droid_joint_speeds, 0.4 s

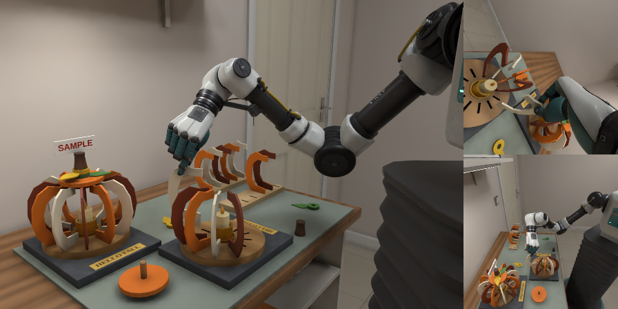R joints 26 28 108 63 -93 -59, 517 -252 191, 35 0 -93, 24 97 9, 0, tips 15 39 125, 16 54 126, 7 44 65, -10 42 58, -22 41 53. Torso joints 449. Base. Camera 413 511 422, 0 -97 -25, -100 0 1

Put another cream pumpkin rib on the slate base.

[-0.02, -0.12, 0.04, -0.08, -0.06, -0.03, 1.00, 0.000, 0.000, 0.000, 0.000, 0.000, 0.000, 0.000, 0.000, 0.000, 0.000, 0.000, 0.000, 0.000, 0.000, 0.000, 0.000, 0.000, 0.000, 0.000]
